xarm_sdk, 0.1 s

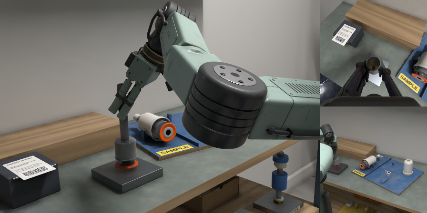R 771 46 183, 56 10 -82, 17 -99 0, 19. Camera 248 769 421, 48 -84 -26, -87 -49 -4
arm.set_servo_cartesian([771.0, 45.6, 183.2, -179.7, -34.9, 9.5])
arm.set_gripper_position(137)

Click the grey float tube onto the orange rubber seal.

arm.set_servo_cartesian([771.0, 45.6, 182.6, -179.7, -34.9, 9.5])
arm.set_gripper_position(0)
